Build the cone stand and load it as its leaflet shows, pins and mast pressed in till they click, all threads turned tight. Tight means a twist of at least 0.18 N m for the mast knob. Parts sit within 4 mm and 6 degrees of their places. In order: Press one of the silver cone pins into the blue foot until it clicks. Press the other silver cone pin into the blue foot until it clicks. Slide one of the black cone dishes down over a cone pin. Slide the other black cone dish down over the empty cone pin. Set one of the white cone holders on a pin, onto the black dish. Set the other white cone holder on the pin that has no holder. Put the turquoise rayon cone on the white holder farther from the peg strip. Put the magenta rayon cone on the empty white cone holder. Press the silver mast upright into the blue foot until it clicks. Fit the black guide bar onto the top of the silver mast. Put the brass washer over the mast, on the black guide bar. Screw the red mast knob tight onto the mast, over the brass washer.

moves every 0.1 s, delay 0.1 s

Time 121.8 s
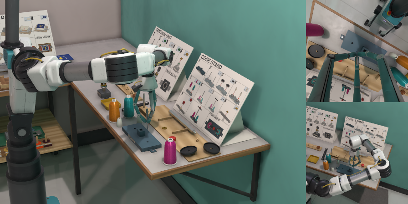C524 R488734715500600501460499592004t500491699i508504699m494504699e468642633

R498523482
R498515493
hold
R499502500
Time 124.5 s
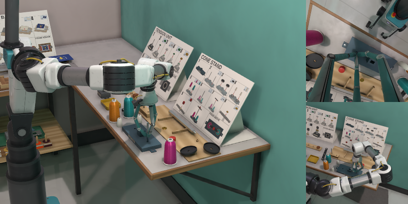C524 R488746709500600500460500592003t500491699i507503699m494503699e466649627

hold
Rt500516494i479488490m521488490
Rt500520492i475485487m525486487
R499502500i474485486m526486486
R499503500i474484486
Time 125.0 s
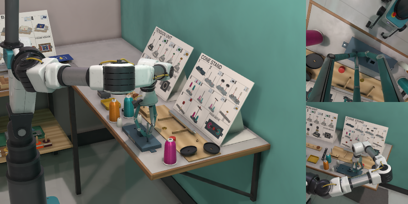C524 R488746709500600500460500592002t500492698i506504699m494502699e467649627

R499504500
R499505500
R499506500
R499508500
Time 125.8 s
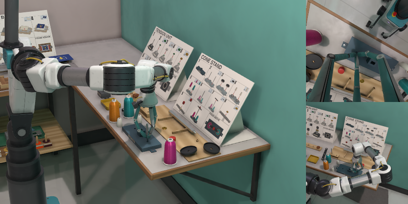C524 R489748710500600500460500592001t500492698i507504699m495502698e467650627

hold
hold
Ri474482486m524488488
hold
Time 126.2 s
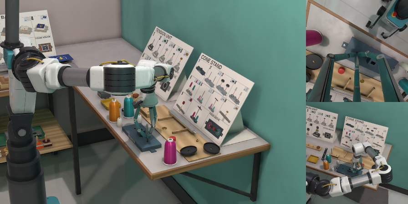C524 R489747709500600500460500592001t500492698i507504699m495502698e467650627

Rt500515494i479485489m519491491
R498495500t500512496i483487491m515493494
Rt500509497i486489493m512495495
R498494501t500508498i487490494m510496496
R499494501t500508498i489491495m509496497
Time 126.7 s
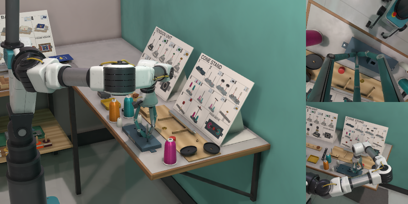C524 R488747709500600500460500592002t500491699i507503699m495503699e466649627

Rt500507498i490492495m508497497
Rm506497497
Rt500507497i491493495m505496498
Rm504496498
Rt500506498i491494496m503496499
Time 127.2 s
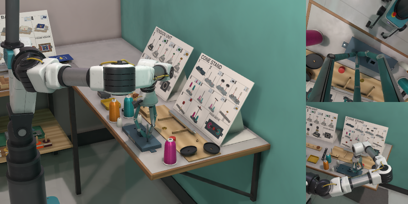C524 R489746709500600500460500592003t500490699i508503699m496504699e466649627

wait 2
R498498500t500503499i496497498m502498499
Rt500501500i501500500m500500499
Rt500499500m499501500
Rt500499500i501501500m499501500
R499498501t500498500i502501500m498501500
Rt500497500i503501500m498501500
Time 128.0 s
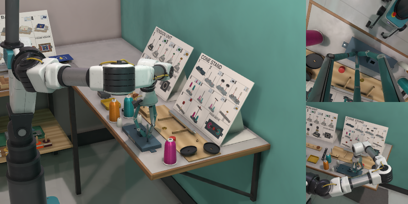C524 R488746709500600500460500592007t500488700i509504699m494505699e466649626

Rt500493500i506504500m492504500
Rt500495500i505504500m492504500
hold
Rm497501500
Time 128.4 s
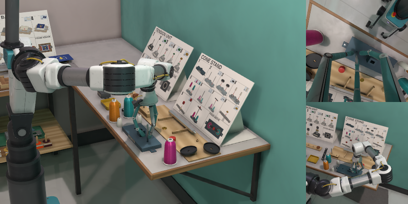C524 R489746709500600500460500592022t500482700i515508699m486509699e466649627

R498495500
R498487500
R498474500
R499460501
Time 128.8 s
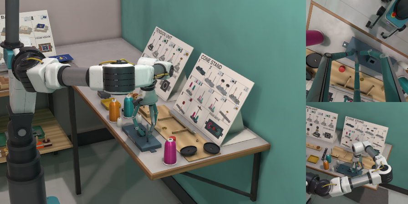C524 R488744709500600500460500592023t500482700i516509700m484509699e466649626

R498453506
R497453515e500481508
R496459531500499500500e508479524
R495467549e516479542
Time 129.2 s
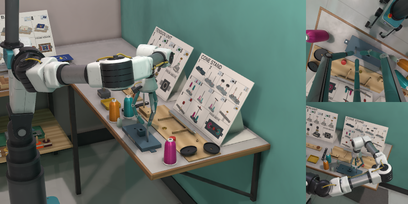C524 R488730712500600500460500592023t500482700i516509700m484509699e465644626

R494476564e521481555
R493483574499499500500
R492489578500498500500
R492492579
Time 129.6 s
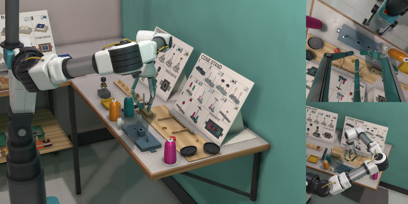C524 R487722731500600500459500591023t500482700i516509700m484509699e471637642

R491494579
R492494579
R492495580501499499500e504497574
R492497580
